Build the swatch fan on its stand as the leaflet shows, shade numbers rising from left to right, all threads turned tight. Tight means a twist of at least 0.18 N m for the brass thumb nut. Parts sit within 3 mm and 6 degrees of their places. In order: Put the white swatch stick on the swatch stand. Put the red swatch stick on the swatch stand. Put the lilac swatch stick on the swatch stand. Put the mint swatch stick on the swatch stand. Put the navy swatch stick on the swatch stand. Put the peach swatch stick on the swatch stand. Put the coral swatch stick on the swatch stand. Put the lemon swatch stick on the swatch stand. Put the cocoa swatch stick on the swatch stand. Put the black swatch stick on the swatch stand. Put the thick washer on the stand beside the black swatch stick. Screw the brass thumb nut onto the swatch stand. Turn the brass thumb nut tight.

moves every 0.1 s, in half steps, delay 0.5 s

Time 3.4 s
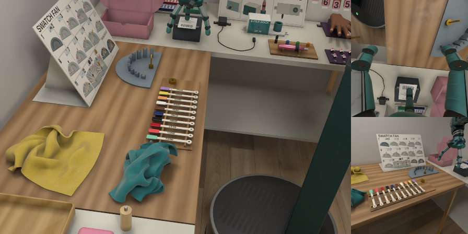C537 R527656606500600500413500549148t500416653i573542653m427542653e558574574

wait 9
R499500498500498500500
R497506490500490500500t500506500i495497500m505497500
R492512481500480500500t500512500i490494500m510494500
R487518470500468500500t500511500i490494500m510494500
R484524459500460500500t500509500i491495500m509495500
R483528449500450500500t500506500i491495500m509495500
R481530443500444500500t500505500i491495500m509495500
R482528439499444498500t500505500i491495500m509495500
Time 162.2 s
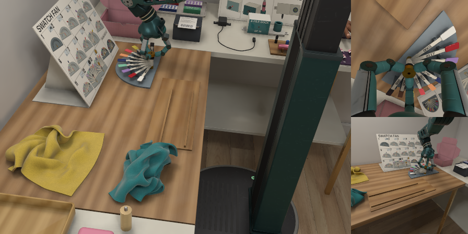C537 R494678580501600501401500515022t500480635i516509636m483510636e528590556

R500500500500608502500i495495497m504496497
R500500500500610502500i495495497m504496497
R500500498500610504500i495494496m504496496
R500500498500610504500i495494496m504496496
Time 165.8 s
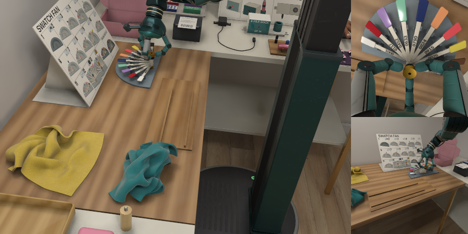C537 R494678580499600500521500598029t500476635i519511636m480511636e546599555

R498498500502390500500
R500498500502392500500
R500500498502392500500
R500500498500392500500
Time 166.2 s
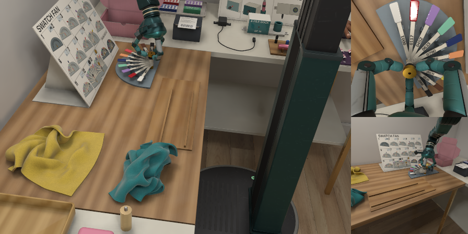C537 R494678580500600499435500576031t500476636i521512636m480512636e531590560

R500500498500392500500
R500500498502390500500
R500502498502392500500
R500500500502392500500
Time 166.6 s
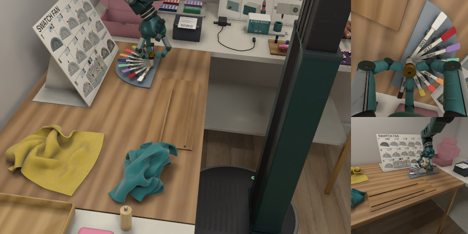C537 R494678580499600500400499504031t500475637i521512636m479512636e529592554

R502500500500392500500
R502500498500392502500
R500502498500392502500
R500502500500392502500
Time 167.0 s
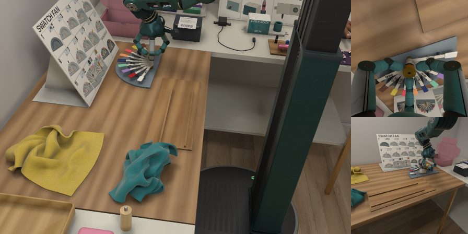C537 R494678580500600499429500429031t500475637i521512636m479512636e539598545

R502500500500394502500
R502500498500404502500
R500500500500416502500
R498500502500436502500
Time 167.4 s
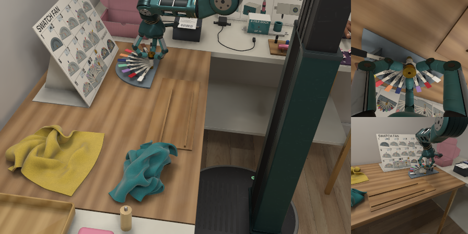C537 R494678580501600499494499400031t500475637i521512636m479512636e550602540

R498500502500466502500
hold
hold
hold
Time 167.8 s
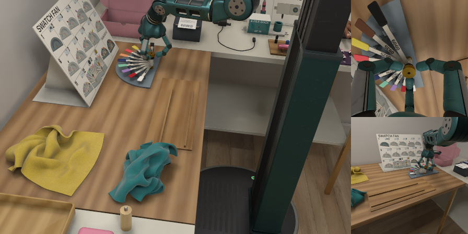C537 R494678580501600500564499423031t500475637i521512636m479512636e561605537

R502500500500504502500t500505500i496498500m504498500
R502500500500508500500t500504499i496497498m504497498
R500500500500514500500t500502500i498499500m502499500
R498500500500522500500t500501499i497499499m503498499
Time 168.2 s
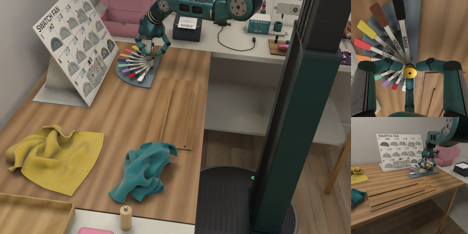C537 R493678580500600500579500439031t500475637i521512636m479512636e563605537

R500500500500536500500t500506496i492495495m509495495
R500500500500554500500t500510493i486492490m514492490
R500500500500576500500t500510494m514492490
R500498500500594500500t500509495i488493492m513493491
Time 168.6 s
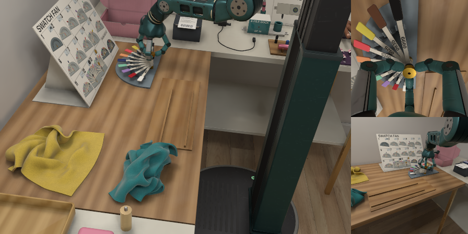C537 R494678580500600500577500436026t500479636i518511636m482511636e563605537

R498498500500604500500t500507496i490494493m511493492
R498498500500608500500i491495494m510494493
R498498500500608500500t500506497i492495495m509495494
R500498500500610498500t500505497i493496496m508495495
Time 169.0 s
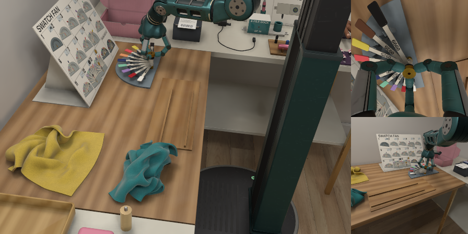C537 R494678580500600499544500410021t500480635i516509635m484510635e560605537

R500498500498610498500i494496496m507496495
R500498500498610500500t500504498m507496496
R500498500498610500500i495497497m506496496
R500498500498608500500
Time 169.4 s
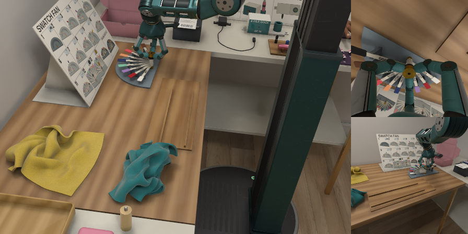C537 R494678580499600500476500403021t500480635i516509635m484509635e551603540

R500498500498608500500t500504498m506496496
R500498500500608498500m506496496
R500498500500608498500
R500498500498608500500i495497497m506496496
